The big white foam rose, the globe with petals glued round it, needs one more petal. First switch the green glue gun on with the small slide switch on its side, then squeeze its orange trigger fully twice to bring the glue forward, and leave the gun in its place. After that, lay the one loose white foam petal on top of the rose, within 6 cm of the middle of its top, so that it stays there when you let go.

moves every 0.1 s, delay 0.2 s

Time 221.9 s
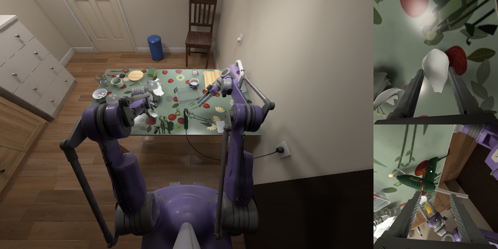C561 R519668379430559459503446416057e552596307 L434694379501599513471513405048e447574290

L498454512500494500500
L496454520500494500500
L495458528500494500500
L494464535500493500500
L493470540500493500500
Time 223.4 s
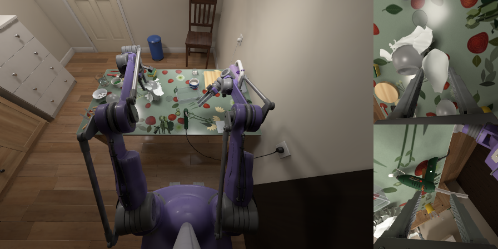C561 R519668379430559460503446416057e552596307 L429656409498599512493512401048e446583299

L500503524507500501500
L500504534509500501500
L501505539510500501500
L501508540511500502500
L500510537510500502500
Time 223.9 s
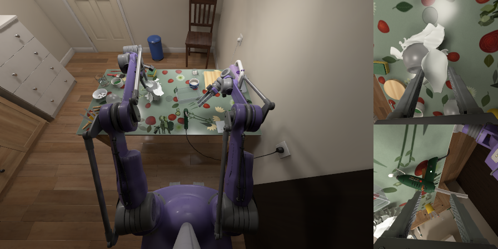C561 R519668379430559460503446416057e552596307 L429657418498598520493520402048e446588303

L500513527506500501500
L500514517
L500511510
L500508505501500500511
L500506502
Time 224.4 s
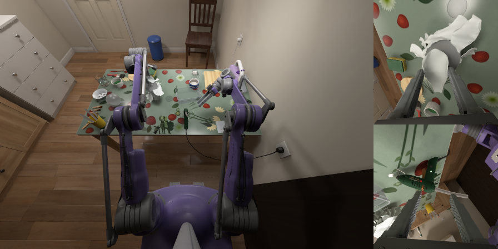C561 R519668379430559460503446416057e552596307 L429663435496594533492532406048e446603311

L500505501500500500532
L500504500
L500502500
L500501500
hold
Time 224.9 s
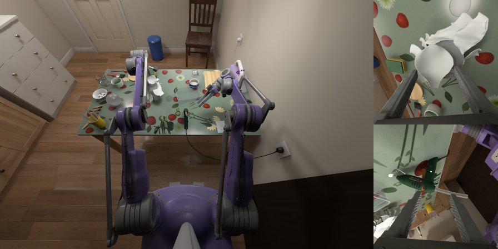C561 R519668379430559460503446416057e552596307 L429667436496594533492533406080e446606312

hold
hold
hold
L497494498
L494487496
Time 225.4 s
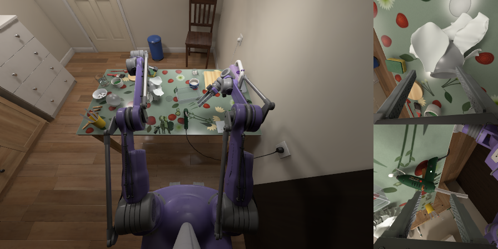C561 R519668379430559460503446416057e552596307 L429667437496594533492533406080e446606312

L494481493
L496478489
L501476479
L505477469
L508480462
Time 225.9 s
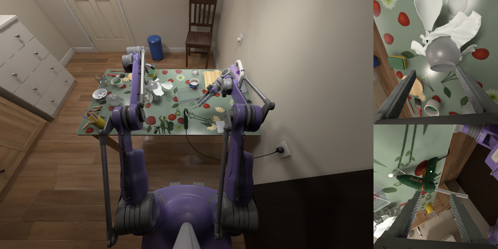C561 R519668379430559459503446416057e552596307 L427659433496594533492533406080e445600309

L510484461
L509488466
L507490472
L506493479
L504495486
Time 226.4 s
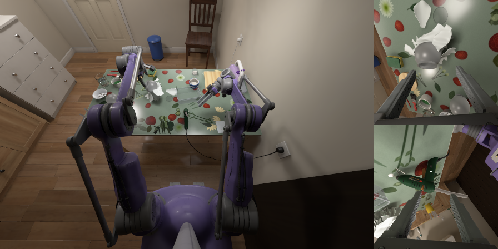C561 R519668379430559459503446416057e552596307 L431649415495594534492533406080e448575292

L502497493
hold
hold
hold
hold
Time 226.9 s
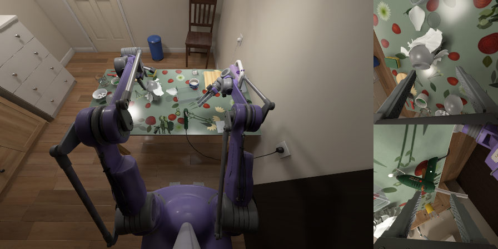C561 R519668379430559460503446416057e552596307 L433647408495594533492533406080e450569285

L510504509502499499460
L521508518504499499460
L530512526505498499460
L535514530507497499460
L536517532508497499460
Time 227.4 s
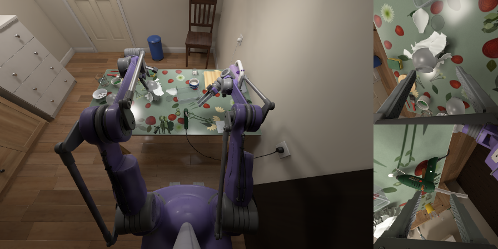C561 R519668379430559460503446416057e552596307 L438649412496593536494536407074e451571287

L534521533507497499460
L531526533507497499468
L528530532508498499500
L523534531508498499500
L519537529507497499500
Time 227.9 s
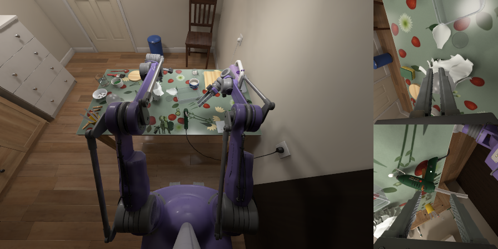C561 R519668379430559460503446416057e552596307 L456659429495588547500547412003e457581298

L514539528507497499500
L512540527508497498500
L509537523507497499500
L507531519505498499500
L505522514504499499500
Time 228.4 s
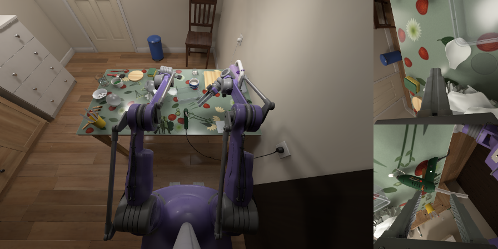C561 R519668379430559460503446416057e552596307 L466680445494580559505559420000e461599310

L503514509
L502507504501500500500
L501502501
hold
hold
